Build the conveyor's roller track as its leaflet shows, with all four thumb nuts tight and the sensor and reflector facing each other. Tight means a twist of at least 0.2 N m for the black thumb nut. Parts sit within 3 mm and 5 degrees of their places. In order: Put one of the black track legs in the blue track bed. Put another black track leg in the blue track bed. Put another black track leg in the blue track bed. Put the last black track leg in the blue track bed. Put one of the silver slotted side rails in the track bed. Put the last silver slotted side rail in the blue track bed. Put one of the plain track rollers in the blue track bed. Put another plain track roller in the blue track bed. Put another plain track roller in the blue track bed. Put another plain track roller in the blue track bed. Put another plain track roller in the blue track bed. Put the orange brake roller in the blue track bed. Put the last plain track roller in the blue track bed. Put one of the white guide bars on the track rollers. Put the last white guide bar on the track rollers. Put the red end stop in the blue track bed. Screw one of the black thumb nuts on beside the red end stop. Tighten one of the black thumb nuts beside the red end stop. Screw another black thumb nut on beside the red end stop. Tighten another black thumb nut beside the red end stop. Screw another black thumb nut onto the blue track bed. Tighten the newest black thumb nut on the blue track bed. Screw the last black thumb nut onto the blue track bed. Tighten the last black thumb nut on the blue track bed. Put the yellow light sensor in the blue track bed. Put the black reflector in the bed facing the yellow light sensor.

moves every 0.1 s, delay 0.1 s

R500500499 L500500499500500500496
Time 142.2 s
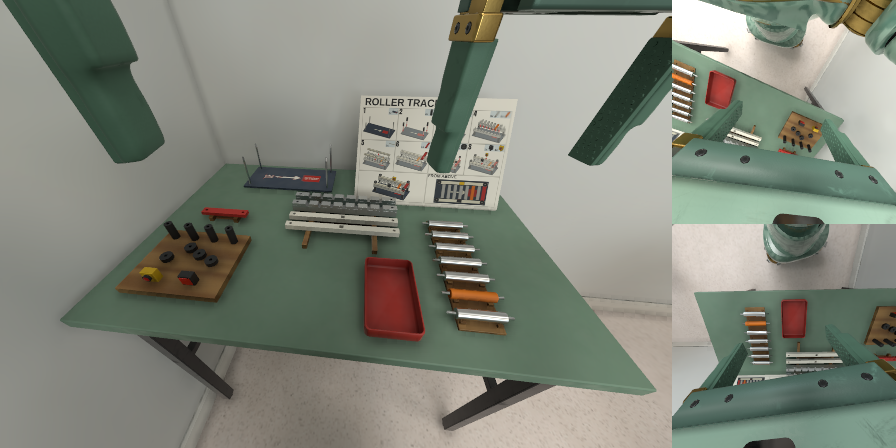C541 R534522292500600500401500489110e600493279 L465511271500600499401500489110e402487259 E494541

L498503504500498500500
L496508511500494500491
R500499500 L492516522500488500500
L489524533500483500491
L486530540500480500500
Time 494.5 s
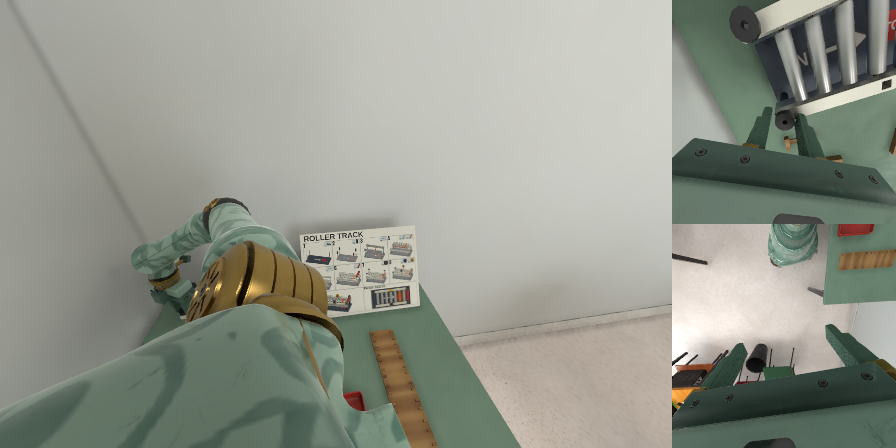C532 R595527218500600500468501595110e576493152 L381651365500600500598500481033e443561353 E572532

L500500500500447500500
L500500500500447501500
L500500500500447501500
L500499500500448500500
L500499499500448500500
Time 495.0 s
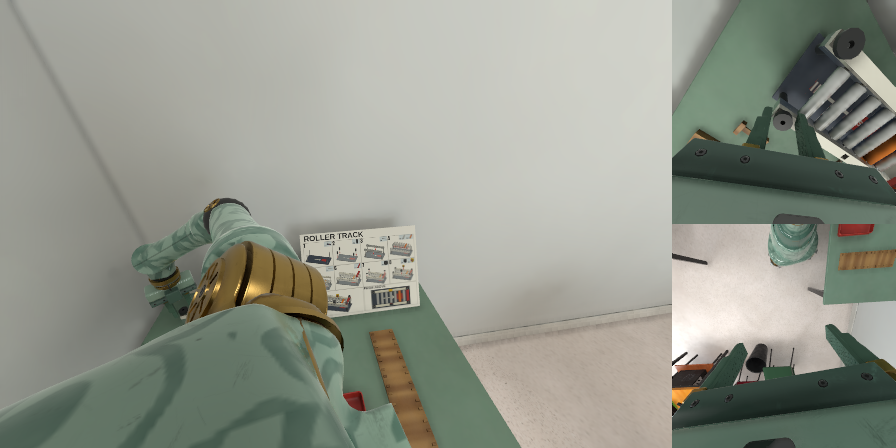C532 R595527218500600500468501595110e576493152 L381651365499600501570500571033e443561353 E572532

L500500499500447500500
L500500500500447500500
L500500500500447500500e502504500
L500500500500447500500
L501500500500447500500
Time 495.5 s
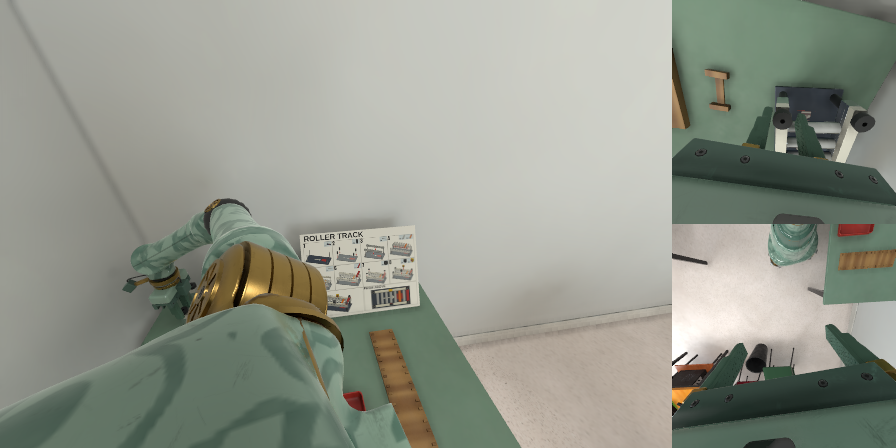C532 R595527219500600500468501595110e576493152 L381651365499600501480499598033e444562353 E572532

L500499500500448500500
L500500500500448500500
L500500500500447500500
L500500500500447500500
L500499500500447500500
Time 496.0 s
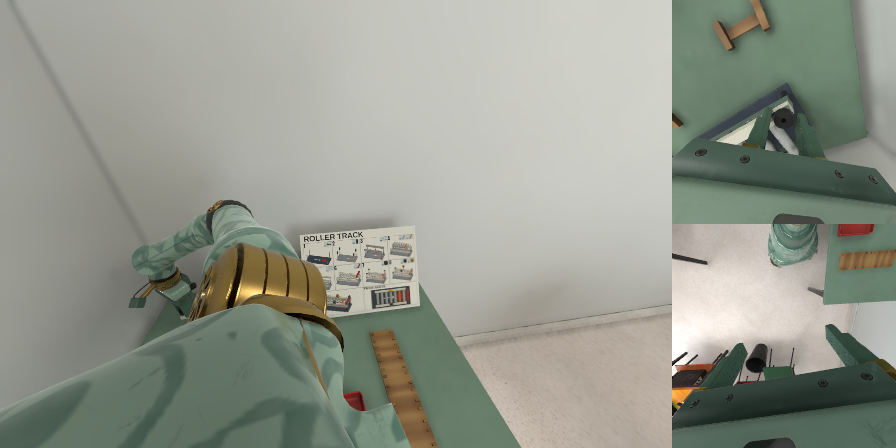C532 R595527219500600500468501595110e576494152 L381651365499600501408499538033e444562353 E572532

L500500500500447500500
L500500500500447500500
L500500500500448499500
L500499500500448499500
L499499499500447500500
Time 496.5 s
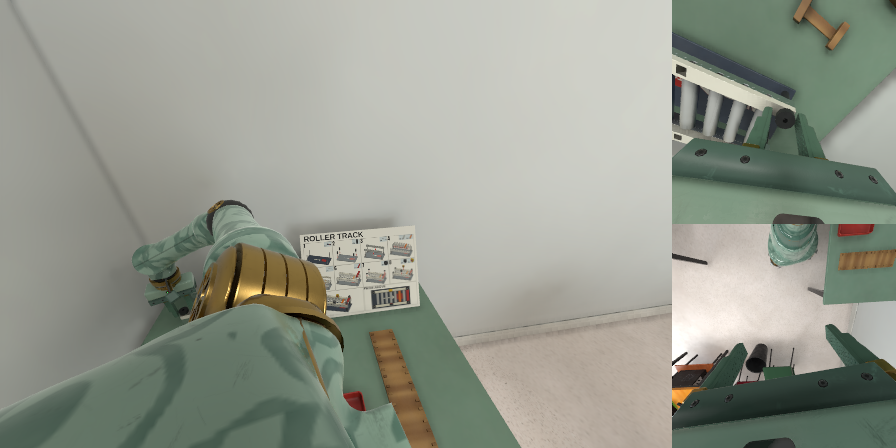C532 R595527218500600500468501595110e576494152 L381651365499600501417500445033e444563353 E572532

L500500500500450500500e502504500
L500500500500469500500
L500500500500489500500
hold
L500500499
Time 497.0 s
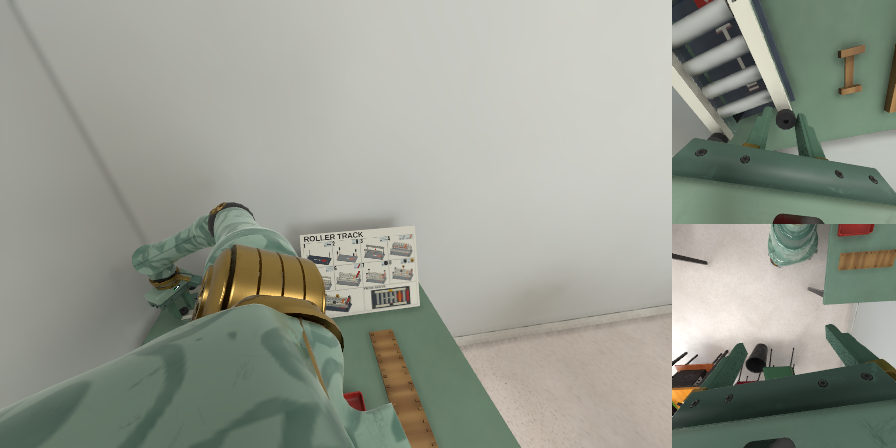C532 R595527219500600500468501595110e576494152 L381651365499600501470501405033e445564353 E572532

L500500499500500500467
hold
hold
hold
L500500501500504500500
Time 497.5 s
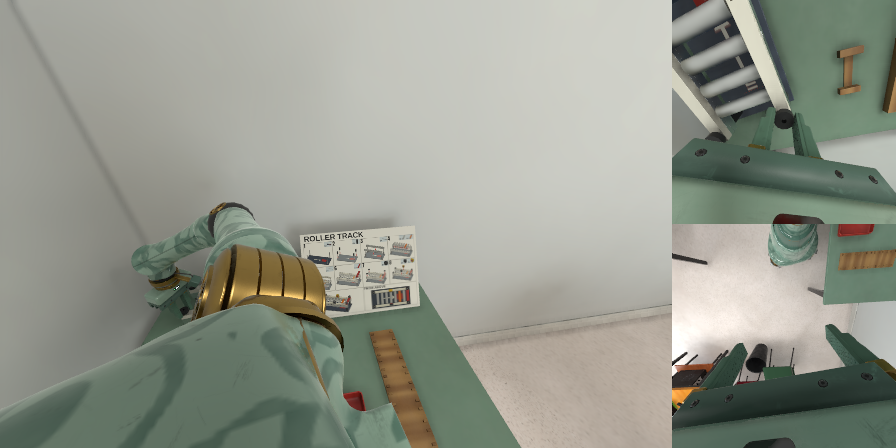C532 R595527219500600500468500595110e576494152 L381651365499600501470501405025e445564353 E572532

L500500501500522500500
L500500501500541500500
L500499501500551500500
L500499501500553500500
L500499501500553500500
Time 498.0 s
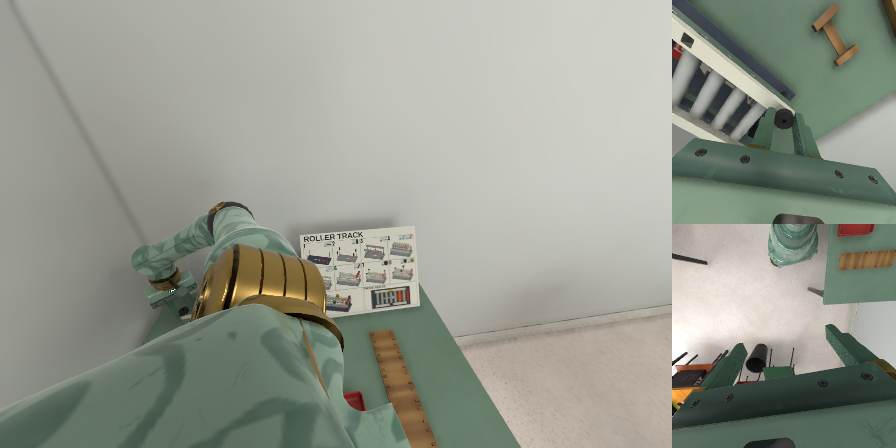C532 R595527219500600500468500595110e576494152 L381651365499600501421500438025e444563353 E572532

L500499501500553500500
L500499501500553500500
L500499501500553500500
L500499501500553500500
L500499501500552500500
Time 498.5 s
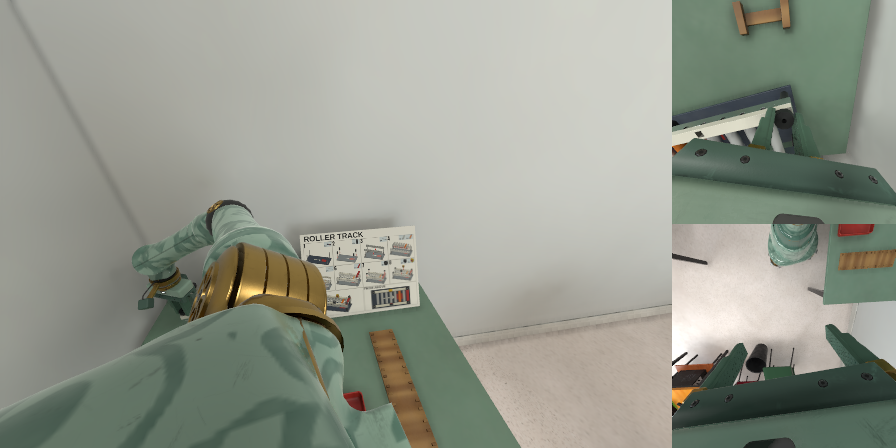C532 R595527219500600500468500595110e576494152 L381651365499600501405499530025e444562353 E572532

L499499501500552499500
L499499501500553499500e499503499
L499499501500553500500
L499499501500553501500
L499499501500553500500
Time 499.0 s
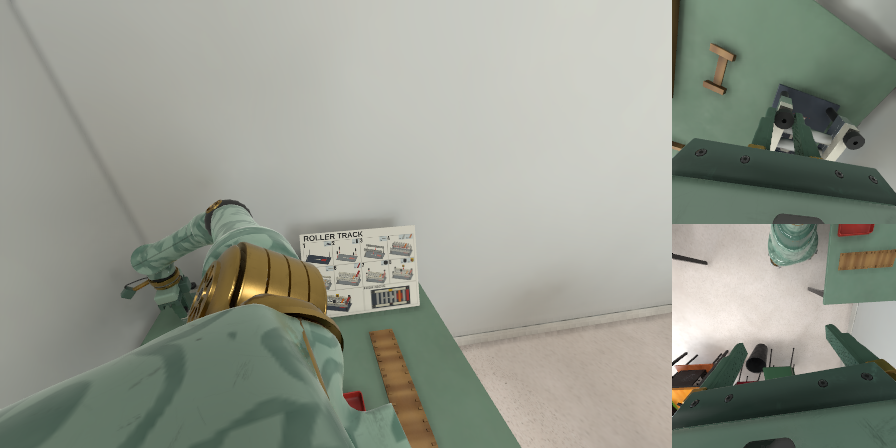C532 R595526218500600500468500595110e575493152 L381651365500600501470499596025e444562353 E572532

L499499502501553500500
L499499502501553500500
L499499502501553500500
L499499502501553500500
L499499502501553500500
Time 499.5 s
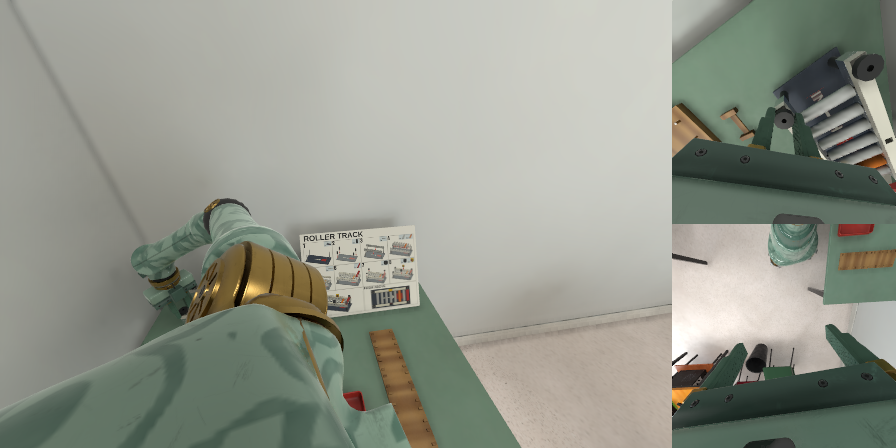C532 R595526218500600500468500595110e575493152 L381651365500600500562500578025e443561353 E572532

L499499502501553500500
L500499501501553500500
L500499500500552500500
L500499500500549500500
L500499500500532500500
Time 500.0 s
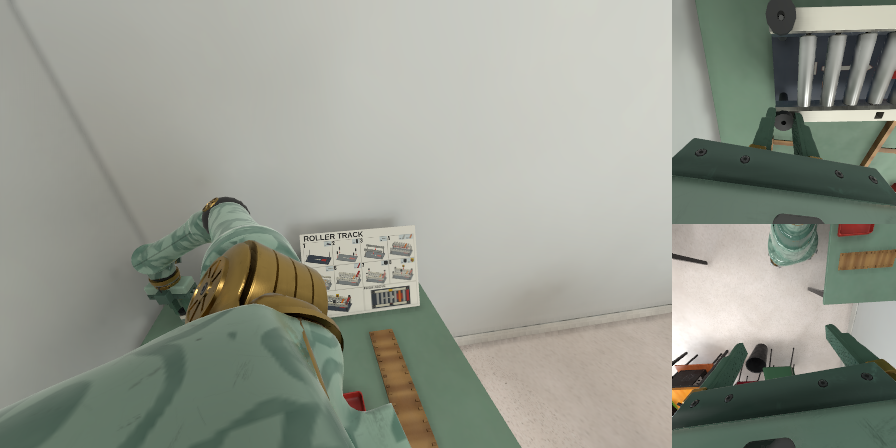C532 R595526218500600500468501595110e575493152 L381651365499600500600501494024e443560353 E572532

L499499499500513500500
L499499499
hold
L499499499500503500500
L499499499500516500500e501502500
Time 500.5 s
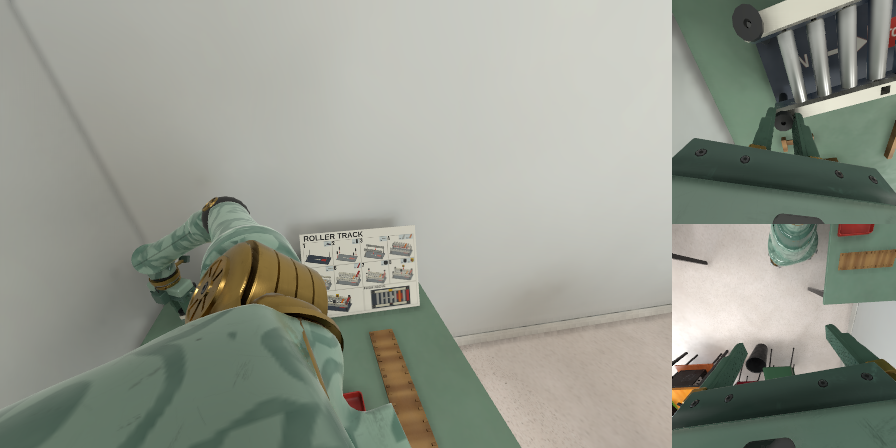C532 R595526218500600500468501595110e575493152 L381651365500600501597501475024e443560352 E572532

L499499499500526500500
L499499500500520500500
L498499500500509500500
hold
hold
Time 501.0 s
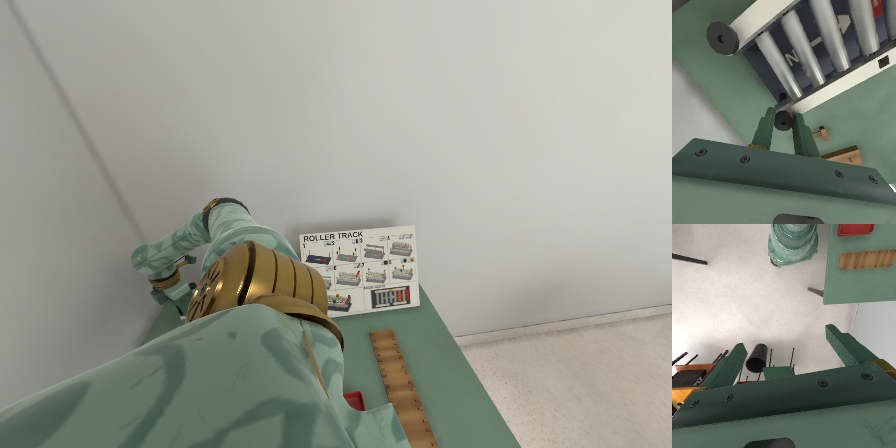C532 R595526218500600500468500595110e575493152 L382651365500600501587500451025e443561353 E572532

L498499500500515501500
L498499500500527501500
L498499500500521501500
hold
hold
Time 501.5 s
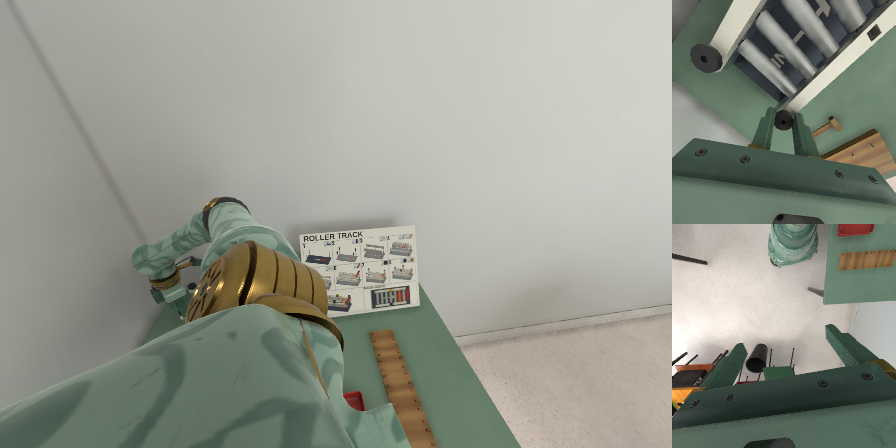C532 R595526218500600500468500595110e575493152 L382651365500600500572501430025e443560353 E572532

hold
L498499500500500500512
hold
hold
L500500500
hold
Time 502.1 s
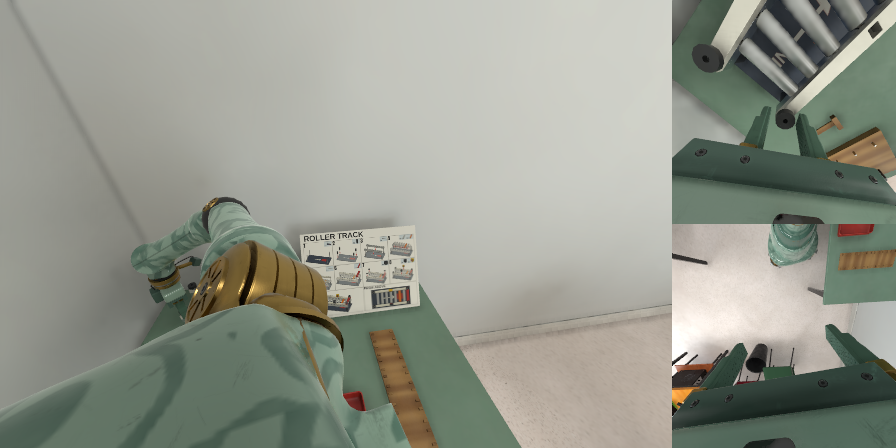C532 R595526218500600500468501595110e576493152 L381651365500600500571501430036e443560352 E572532

hold
hold
L500490500
L500481498500498500500
L501479489500486500500
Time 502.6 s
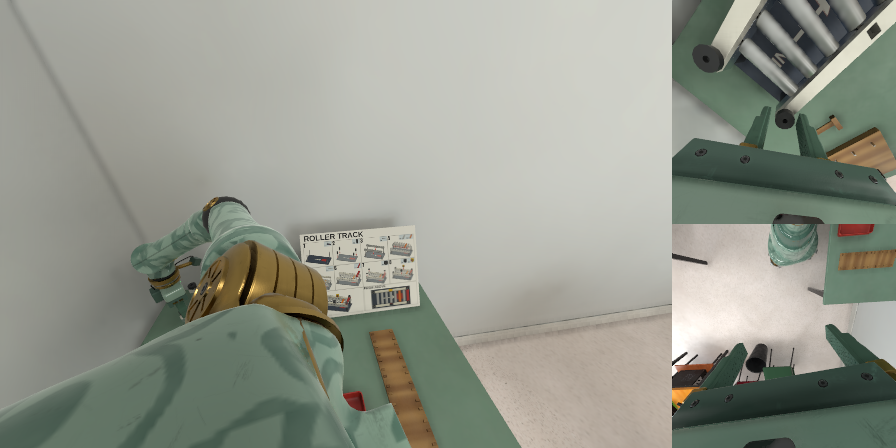C532 R595526218500600500468501595110e576493152 L381649365500600500571501430036e444560353 E572532

L502484478500472500500
L502493471500463500500
L502501468500459500500
L502505468500458500500
L503505468500458500500
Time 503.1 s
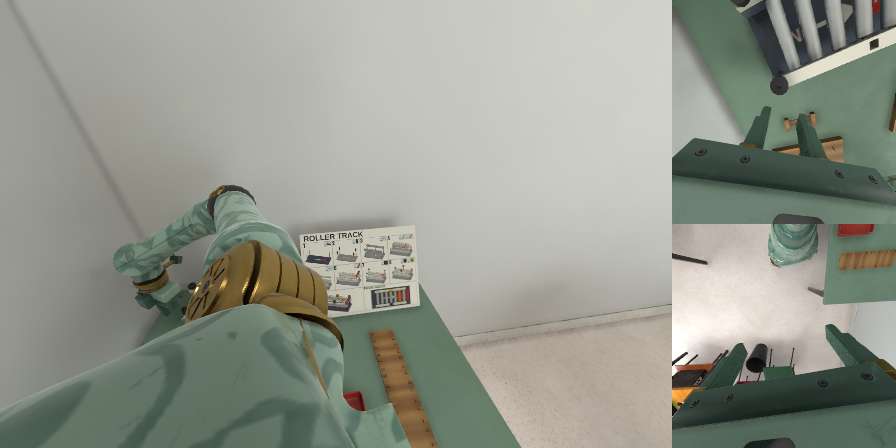C532 R595526218500600500468501595110e576493152 L382643354499600501597501474036e446555355 E572532

L503505467500458499500
L503505467500458499500
L502505467499458500500
L502505468499458500503
L502505468500458500500
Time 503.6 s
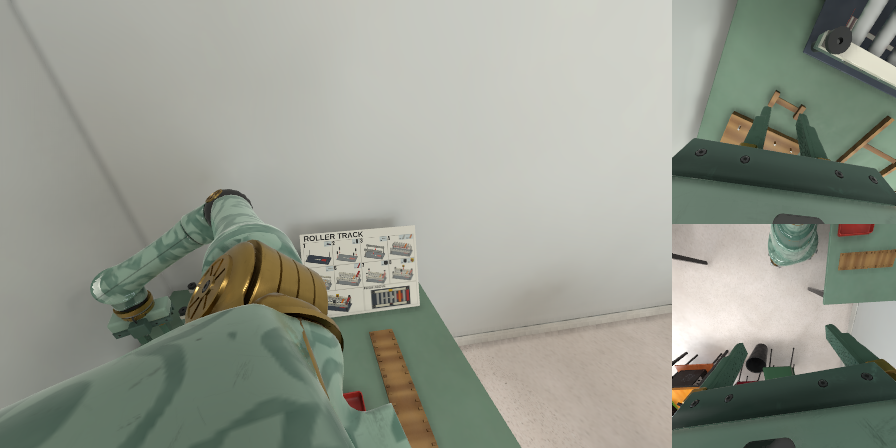C532 R595526218500600500468501595110e576493152 L383646336499600501586500550036e444557354 E572532

L502505467500458500500e496512495
L502505467499458500500e494512494
L503505468499458500500e493511493
L502504468500458500500
L503505468500458500500
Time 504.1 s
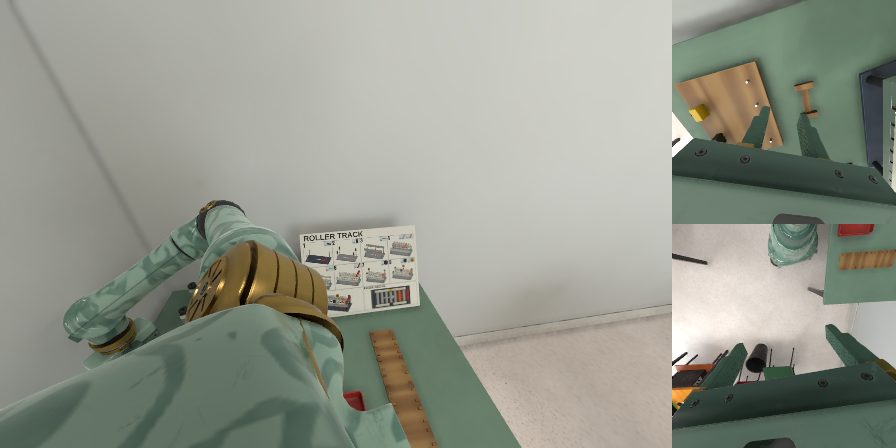C532 R595526218500600500468501595110e575493152 L384649319499600500525500597039e441562351 E572532

L502505467500458500500
L502505467500458500500
L502505467500458500500
L502505468499458500500
L503505468499458500500
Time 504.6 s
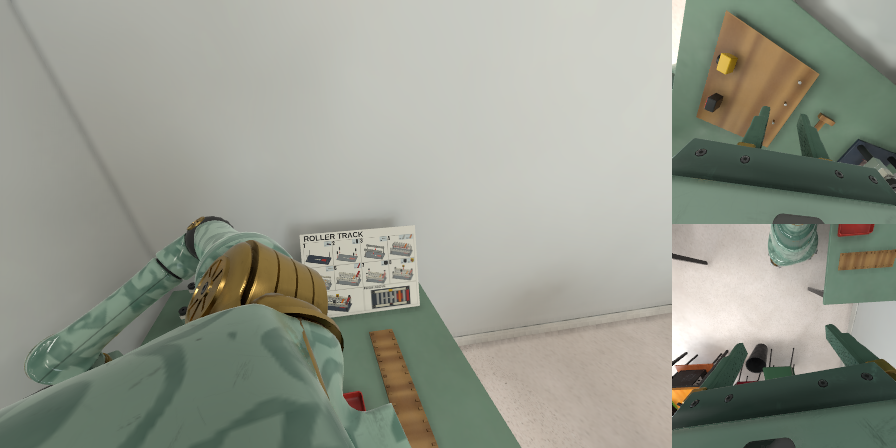C532 R595526218500600500468501595110e576493152 L386652302499600501449499586039e435569345 E572532

L503505468500458500500
L502504467500458500500
L502504467500458500503
L502506468500459500500
L502508471500462500500
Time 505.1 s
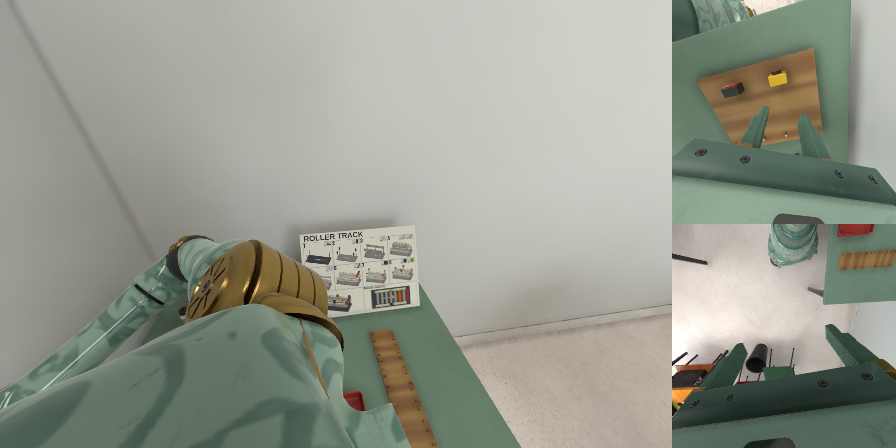C532 R595526218500600500468500595110e576493152 L387655284499600501403499524042e429575336 E572532

L501514481500475500500
L501518492500489500500e501514491
L501513499
hold
hold
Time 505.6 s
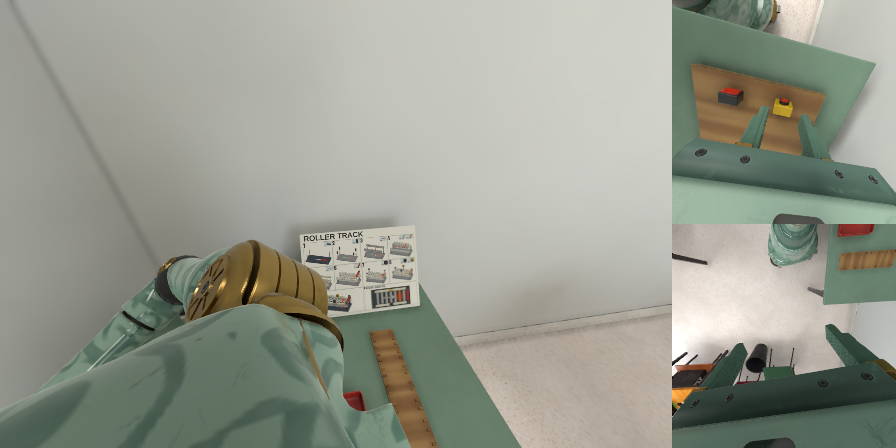C532 R595526218500600500468500595110e576493152 L388662276500600501401500485042e427581330 E572532

hold
L500507500
L500515500
L501518500
L501517500
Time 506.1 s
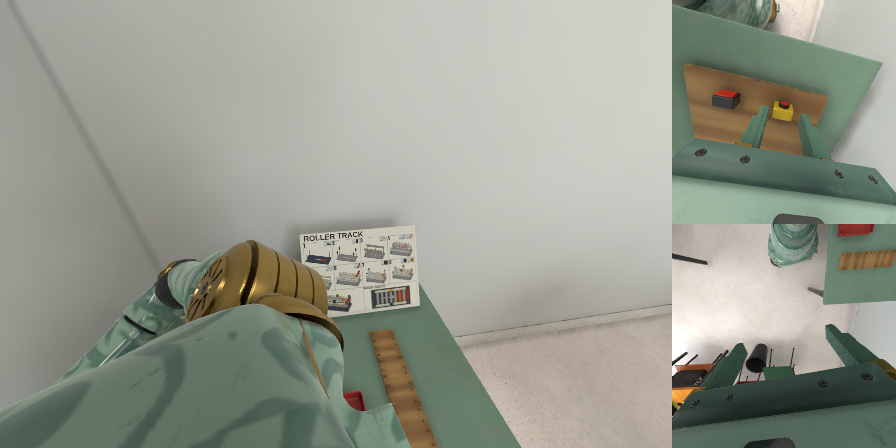C532 R595526218500600500468501595110e575493152 L388666276499600501401500486042e428582329 E572532

L500510501
hold
L500500500
L501500500500500500460
L501500500500500500460
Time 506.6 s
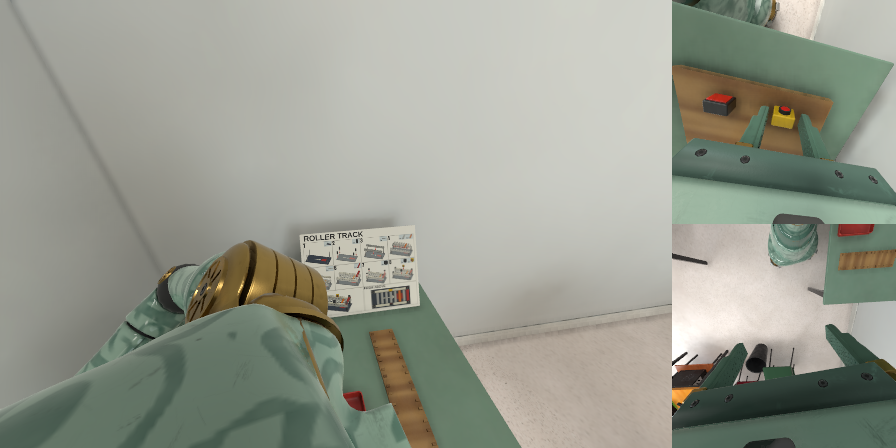C532 R595526218500600500468501595110e575493152 L388669276499600501401499486038e428584327 E572532

L500500500500501500472
hold
hold
hold
L500490500
L500479503
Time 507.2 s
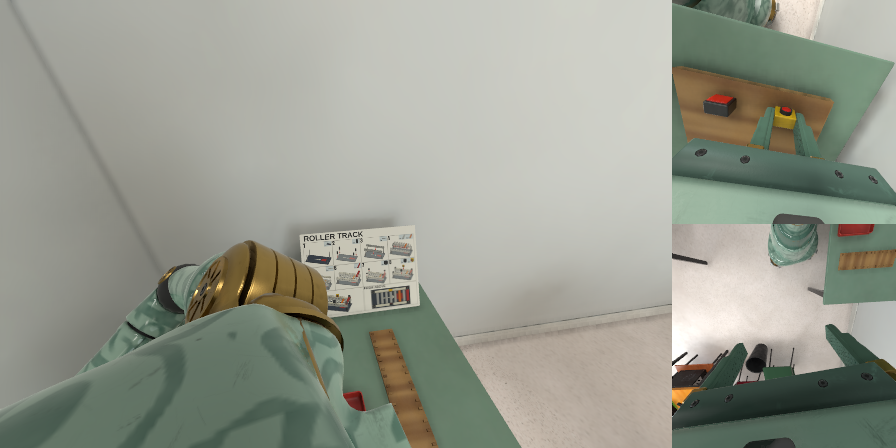C532 R595526218500600500468501595110e576493152 L388669276499600501401499487027e428585327 E572532

L502472517501499500500
L505472532501498499500
L507477545502498498500
L507482553503499497500
L507485556503499497500
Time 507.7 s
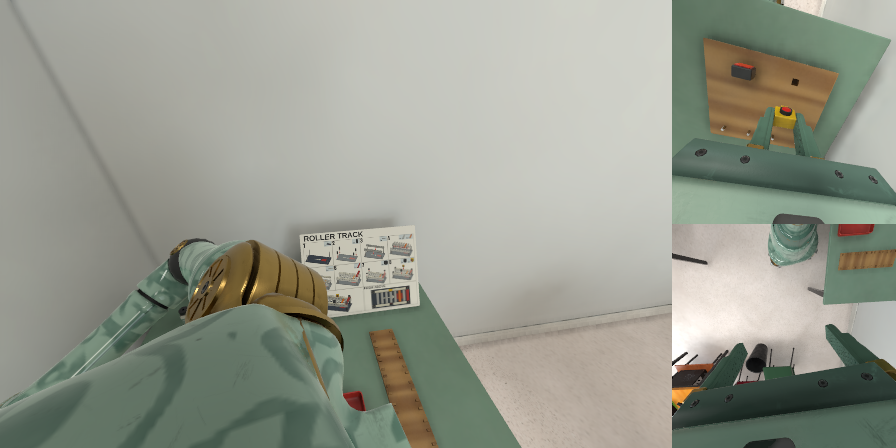C532 R595526218500600500468501595110e575493152 L390657288500600502401500485027e431575339 E572532

L508486557503498498500
L508486556503498498500
L508486556504498498500
L508485556504498498500
L508485556503498497500
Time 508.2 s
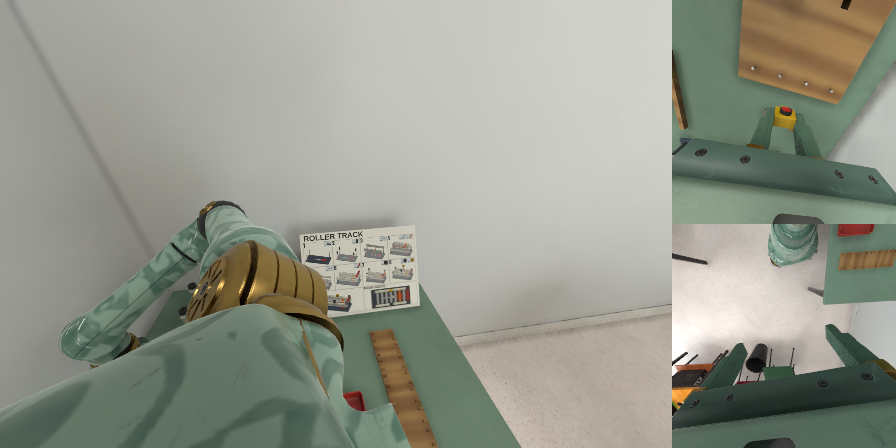C532 R595526218500600500468501595110e575493152 L394649318503600508402505482027e442561352 E572532

L508486556503499497500
L508486556503499498500
L508486556503498498500
L508487556504498498500
L507488556504498498500
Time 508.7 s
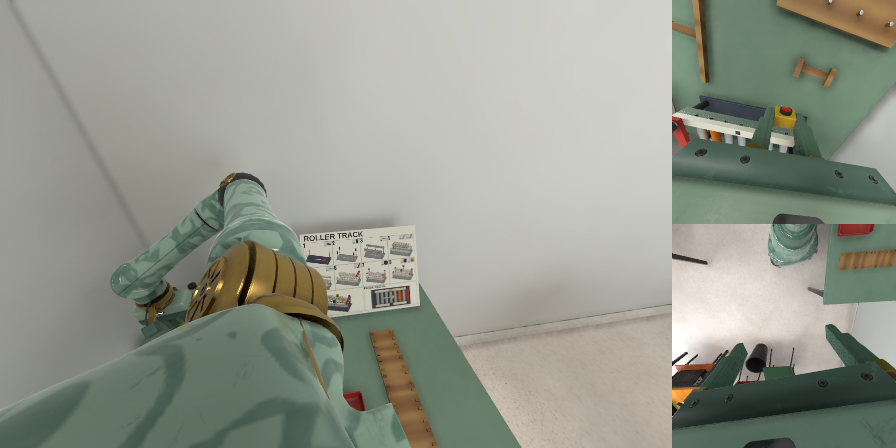C532 R595526218500600500468501595110e575493152 L398641348507599514403510479027e453549359 E572532

L507489556503498498500
L508492556503499498500
L508494557504499498500
L507496557504498498500
L507499555503498498500
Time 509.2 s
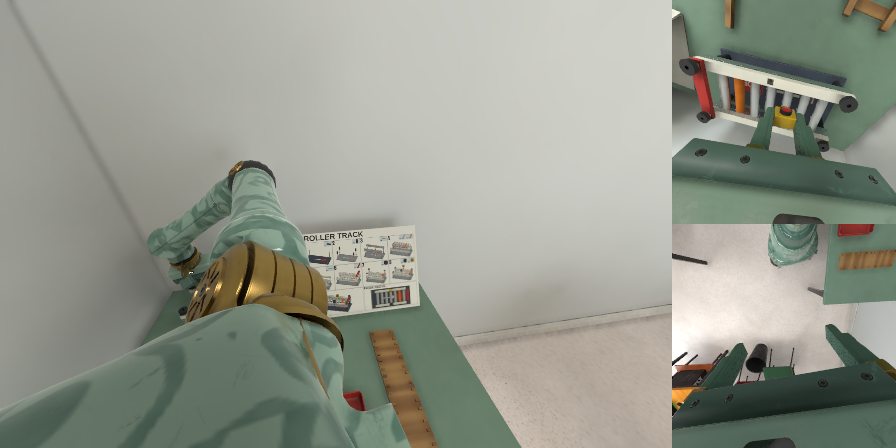C532 R595526218500600500468500595110e575493152 L403636379511597520404515476027e457544361 E572532

L506507543503498498500
L504513528
L502512514
L500507504
L500504499
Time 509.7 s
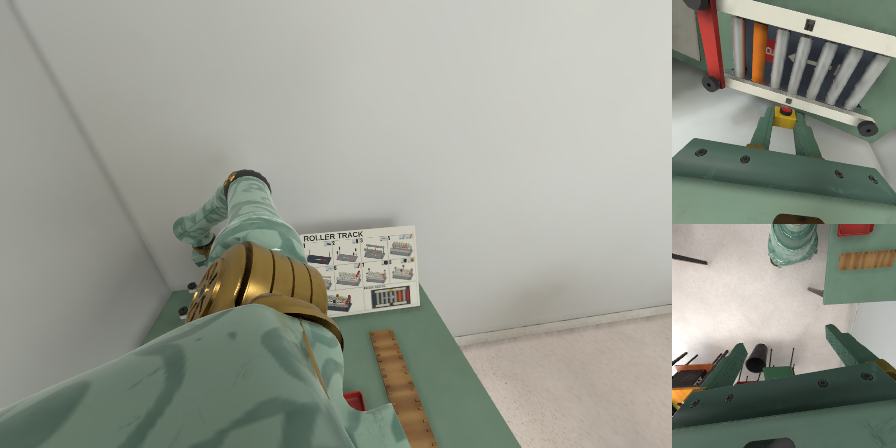C532 R595526218500600500468500595110e576493152 L406639398513596523405519475027e454549359 E572532

hold
hold
hold
L499506500
L499512500
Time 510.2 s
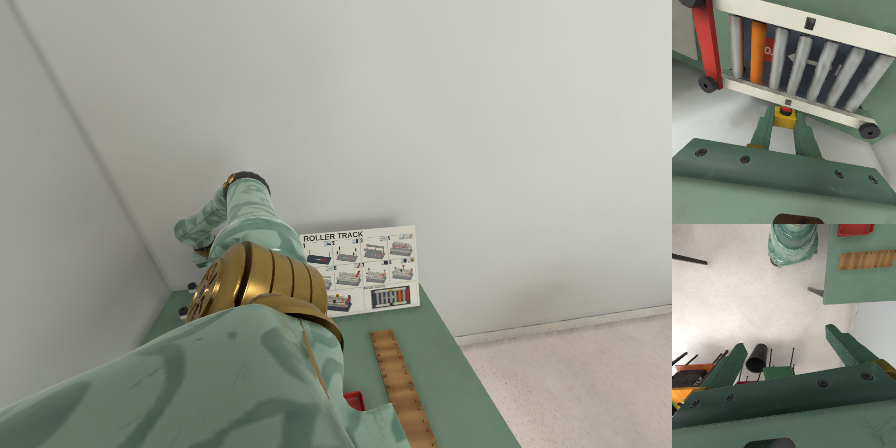C532 R595526218500600500468501595110e576493152 L406641398513596524405519475027e454549359 E572532

L500512500
L500508500
L500505500
L500503499
L498502497
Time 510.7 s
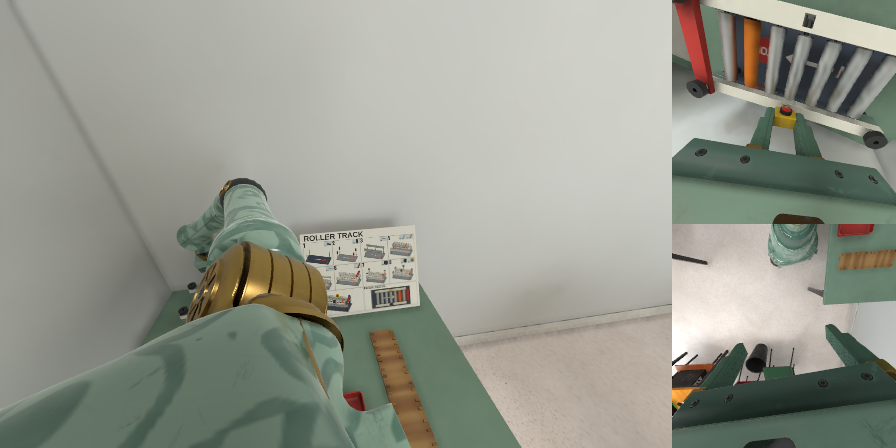C532 R595526218500600500468501595110e576493152 L406646399513596524405519475027e452552358 E572532

L498501496
L499502497496500502500
L500503498491500505500
L501504500487500506500
L502505501486500507500
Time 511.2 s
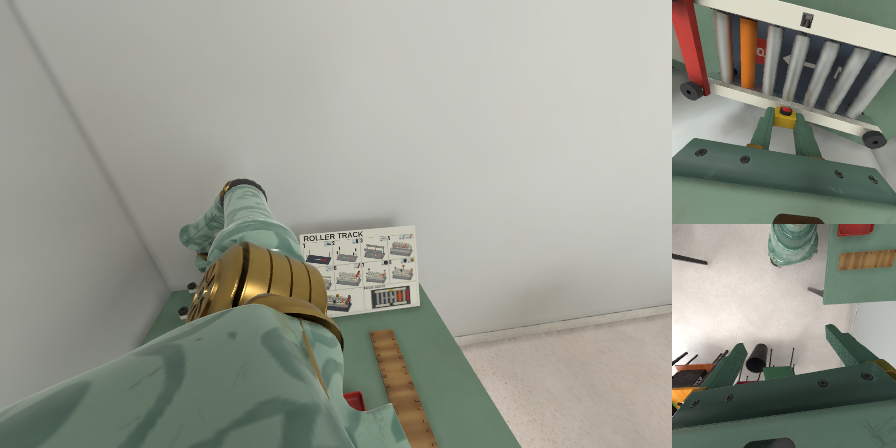C532 R595526218500600499468501595110e576493152 L405647399509598519404514474027e452553358 E572532

L502507501488500506500
L502507501492500505500
L501504501496500503500
hold
hold
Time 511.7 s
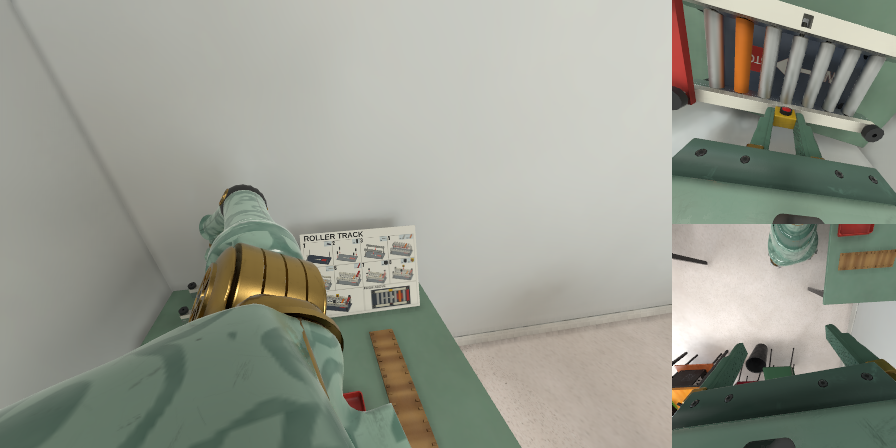C532 R595526218500600500468500595110e575493152 L406649400499600501404499473027e451556358 E572532

hold
L500502500500500499515
hold
hold
hold
hold
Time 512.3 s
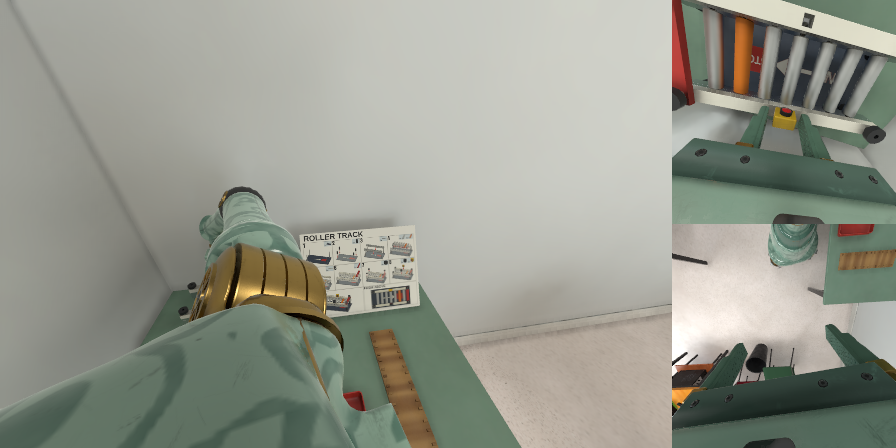C532 R595526218500600499468501595110e576493152 L406650400500600501404500473042e451557357 E572532

hold
L500489500
L500479497
L501476483
L502480466500501500500
L501491452499502500500
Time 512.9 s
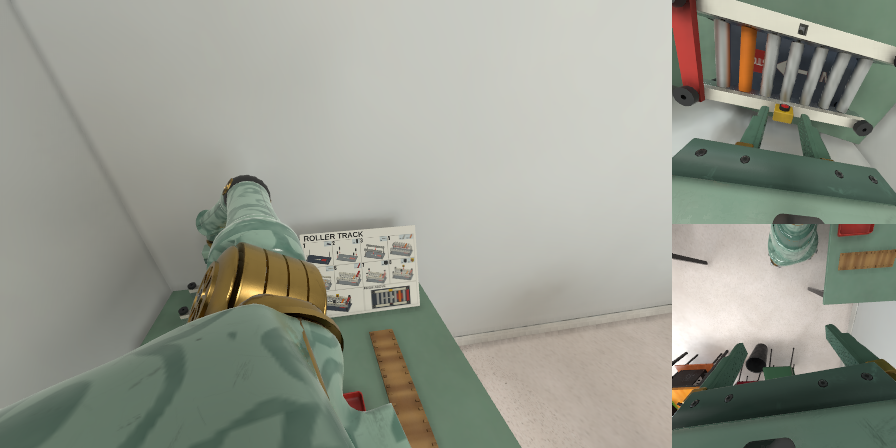C532 R595526218500600499468501595110e576493152 L406643397500600501404500473042e455549359 E572532

L501502444499502500500
L500508442499502500500
L500508442499502500500
L501508441499502500500
L502508441500502500500
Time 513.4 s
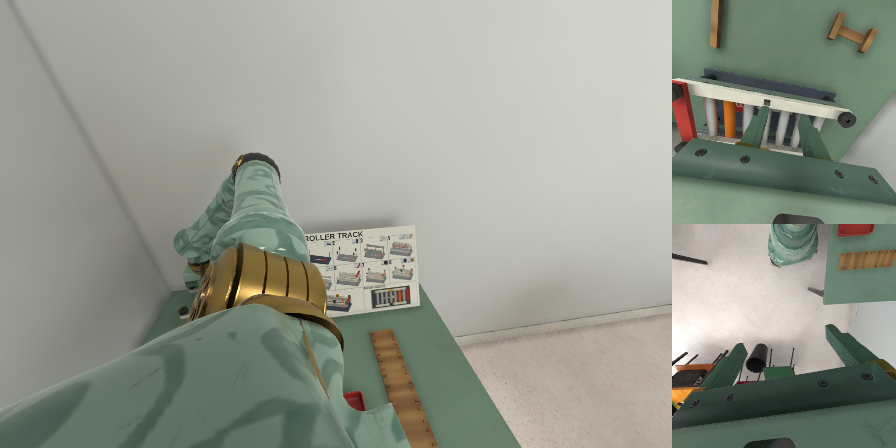C532 R595526218500600499468501595110e576493152 L406643369499600501403499476042e460540361 E572532

L501508441500502500500
L500508441499502499500
L501508442499502499500
L501508442500502500500
L501508442500502500500
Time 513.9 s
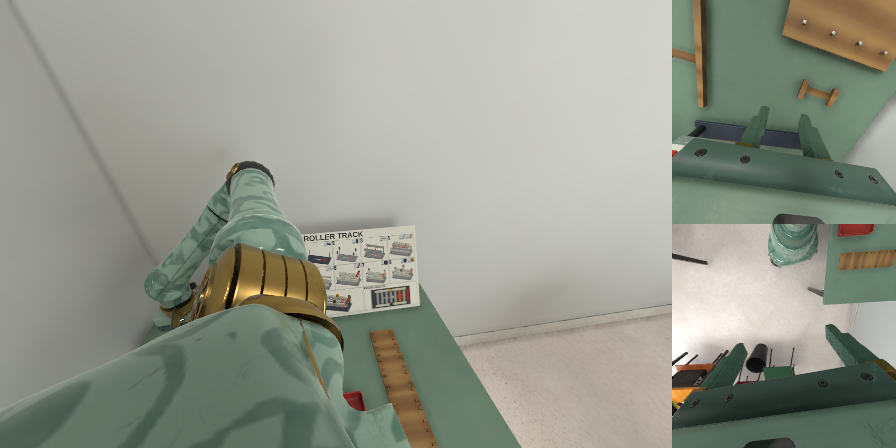C532 R595526218500600499468501595110e576493152 L407648337499600501402500479042e456545360 E572532

L500507442499502500500
L500507441499502500500
L501508441500502500500
L501508442e480538480
L501508443500502500500
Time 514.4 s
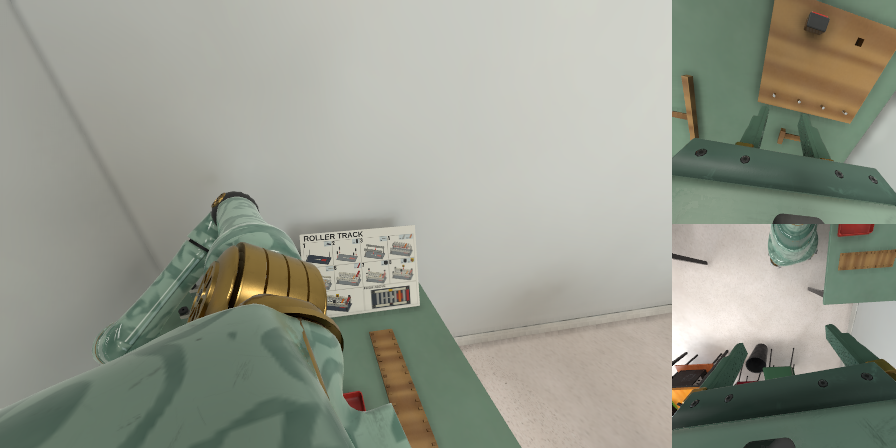C532 R595526218500600500468501595110e575493152 L407652306499600500401499483042e446560354 E572532

L501509443
L500510447500501500500
L501515466500501500500
L500519486
L501514497
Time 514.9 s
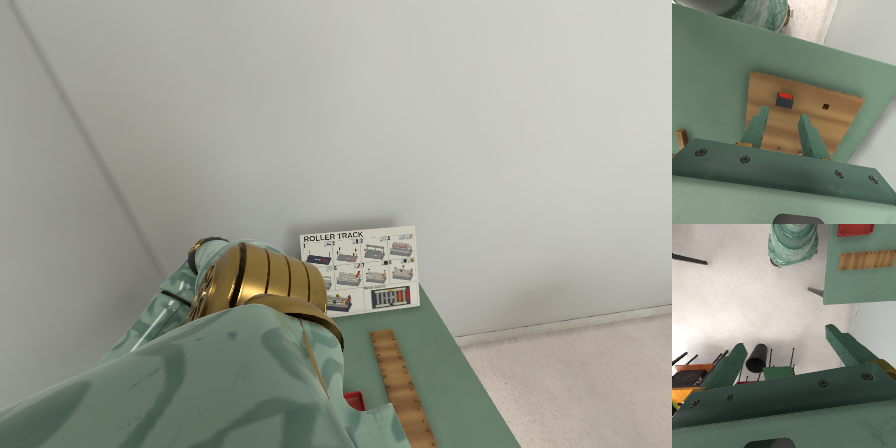C532 R595527219500600500468500595110e576494152 L408658280499600501401499486042e436579341 E572532

hold
hold
hold
L499507501500499501500
L500515501
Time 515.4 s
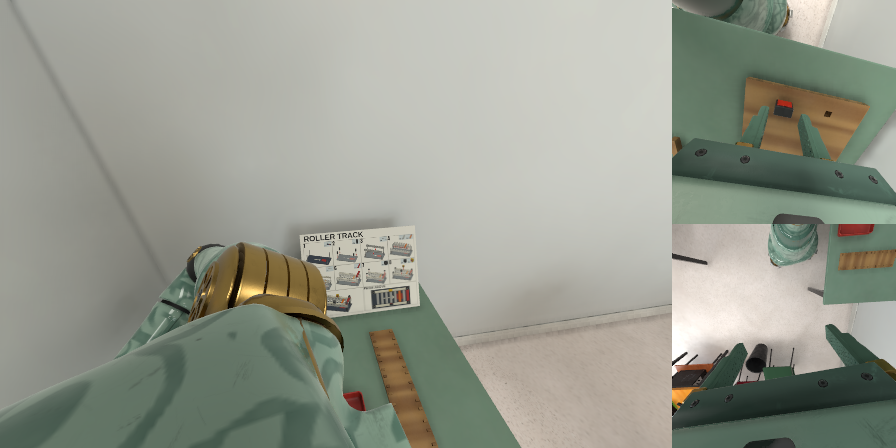C532 R595527219500600500468500595110e576494152 L408662279499600500401499486042e436581339 E572532

L501518501500498500500
L500516500500498500500
L500510500
hold
hold
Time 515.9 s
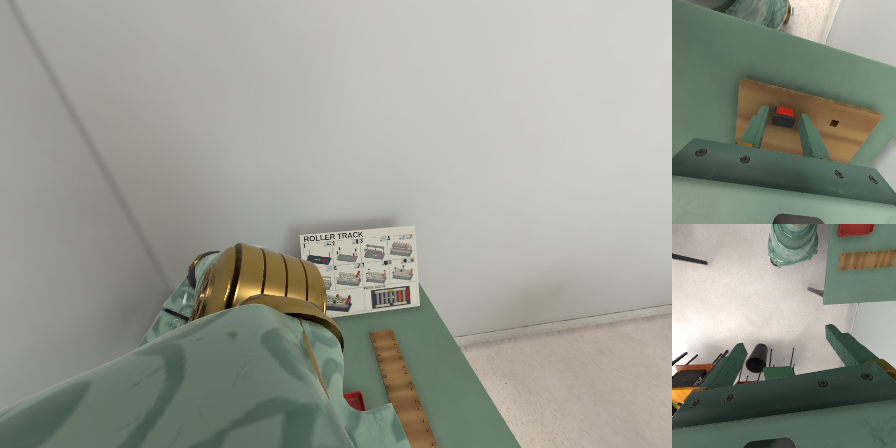C532 R595527218500600500468500595110e576494152 L408670279499600501401499483042e437584337 E572532

L500499500500500500460
L500499499500500500460
L500500499500500500465
hold
L500500500
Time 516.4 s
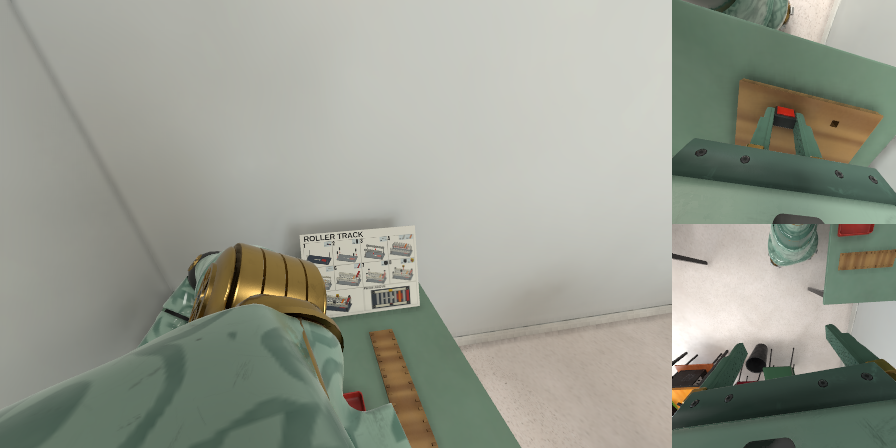C532 R595527218500600500468501595110e576494152 L408670279499600501401499483027e437584337 E572532

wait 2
L500490500
L500480502500502500500
L500474513499512500500
L501474526498523500500
L502479537497533500500
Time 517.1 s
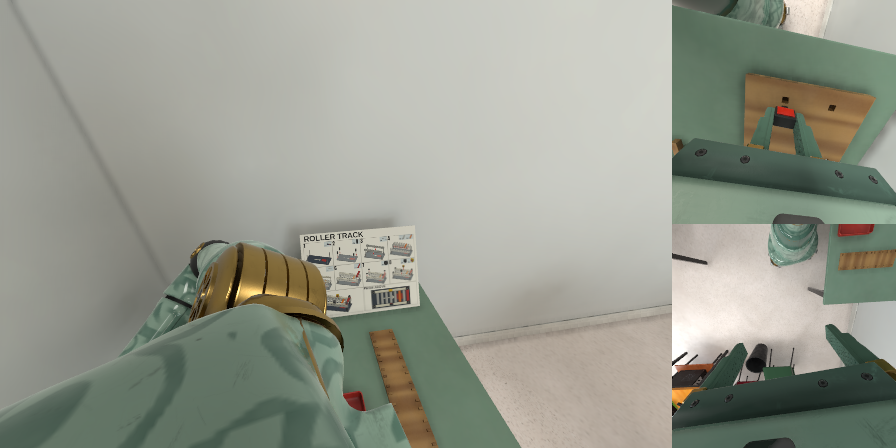C532 R595527219500600500468500595110e576494152 L408661283498600500400498495027e437580341 E572532

L503486542496538500500
L502488544496540500500
L503489544496540499500
L503489544496540499500
L502489544496540499500
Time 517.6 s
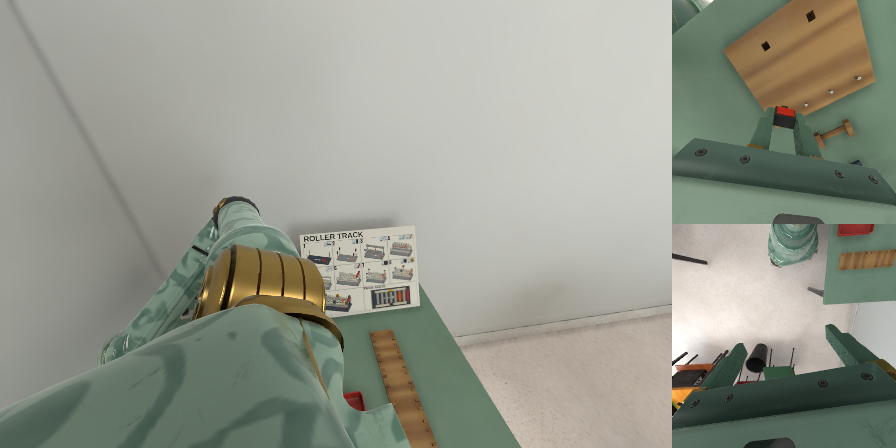C532 R595527218500600500468501595110e576494152 L409653305496600494421500562027e447561355 E572532

L503489544495539498500
L503489544495539498500
L502489544495539497500
L502489545495540497500
L503489545494540497500
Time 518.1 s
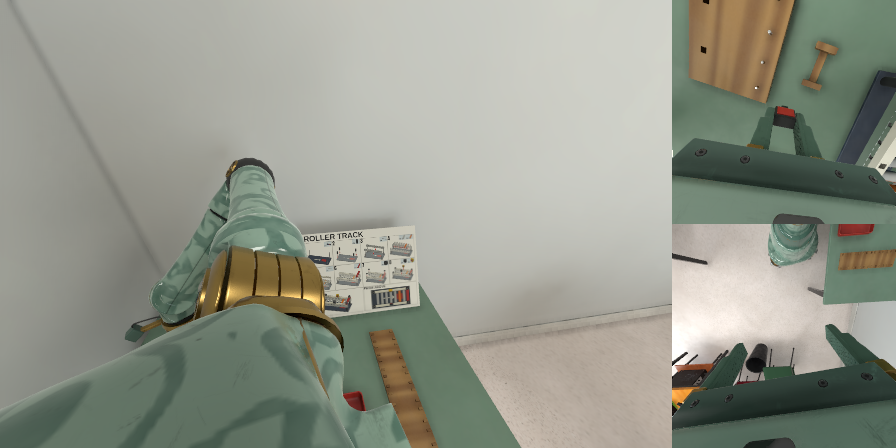C532 R595527218500600500468501595110e576494152 L411647329493599488484510598027e457543360 E572532

L503489544494539496500
L502489544494538495500
L502489544494539495500
L502488543493539495500
L502488543493539494500
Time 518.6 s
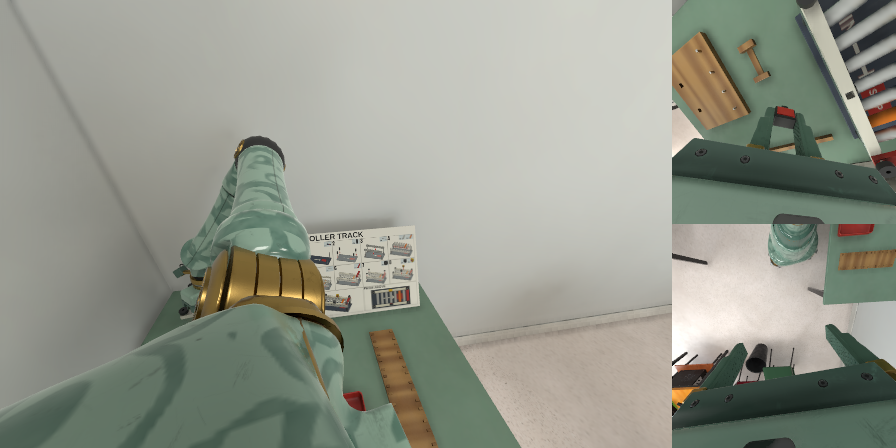C532 R595527218500600500468501595110e576494152 L412641353489598483555520581027e463532361 E572532

L502489543493538494500
L502491542493537494500
L501499532494529495500
L501507521496519496500
L501510510499509498500
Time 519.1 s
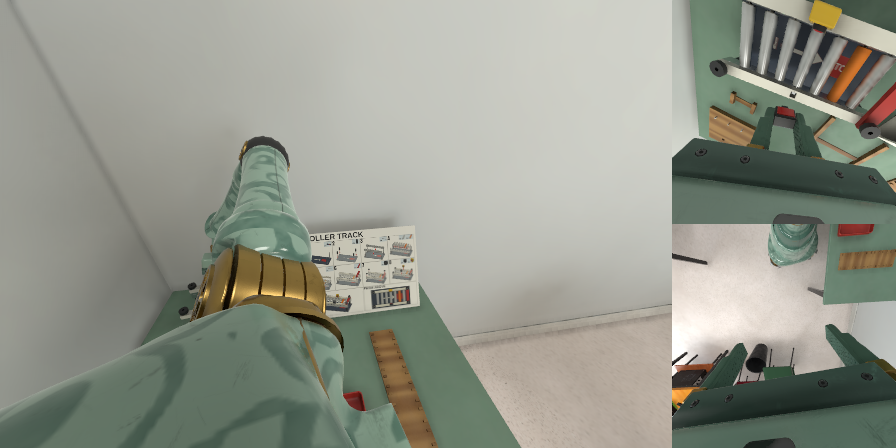C532 R595527218500600500468500595110e576494152 L413638373487597478593520531027e465533362 E572532

L500507503
hold
L500501499500500500500
L500500500
hold
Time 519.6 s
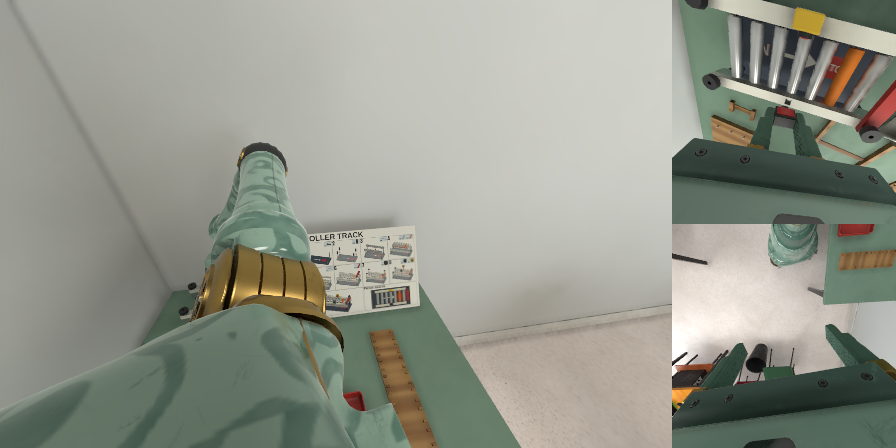C532 R595527218500600500468500595110e576494152 L414641375487597478595519526027e463535362 E572532

L500500500
L500506499
L500511498
L500512499
L500509500
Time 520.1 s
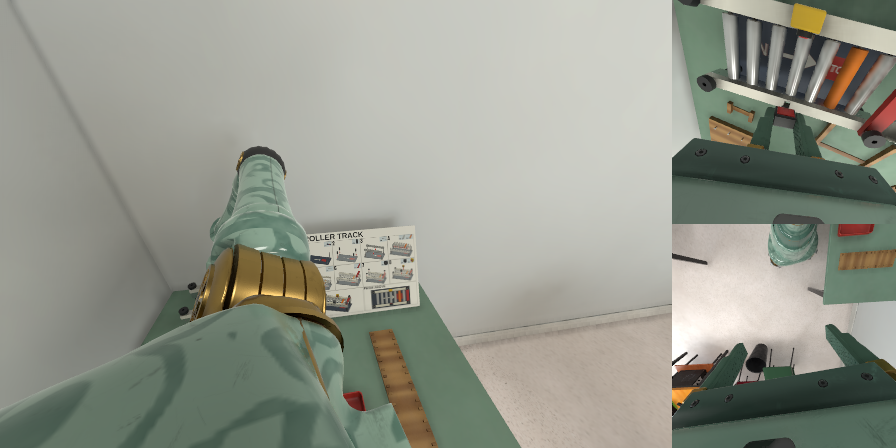C532 R595527218500600500468500595110e576494152 L414644375487597478595519526027e462537362 E572532

L500505500
L500503500
L501502501
L502501503501500500500
L501501502504500498500
